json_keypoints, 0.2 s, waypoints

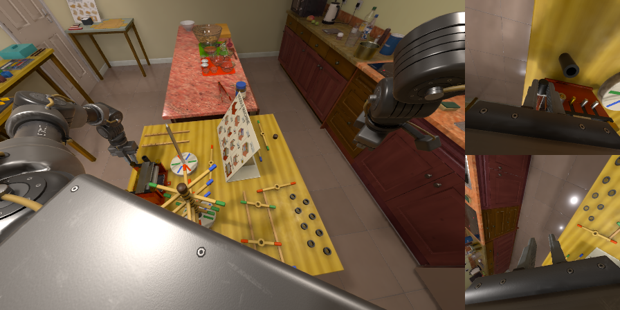R 547 -222 420, 41 -29 -86, -81 32 -49, 26. L 339 685 76, -18 -12 -98, 51 -86 2, 17. Base. Head 22 54. Camera 118 28 763, 55 22 -81, 37 -93 0
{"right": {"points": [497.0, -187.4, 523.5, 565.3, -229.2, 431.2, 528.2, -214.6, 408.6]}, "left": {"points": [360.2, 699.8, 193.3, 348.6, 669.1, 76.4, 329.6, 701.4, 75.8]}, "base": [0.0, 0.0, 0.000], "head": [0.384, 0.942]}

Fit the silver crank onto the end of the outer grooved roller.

{"right": {"points": [496.8, -187.7, 523.5, 565.2, -229.4, 431.2, 528.1, -214.9, 408.5]}, "left": {"points": [361.5, 697.3, 179.5, 349.1, 667.7, 62.6, 331.7, 697.4, 62.0]}, "head": [0.383, 0.942]}
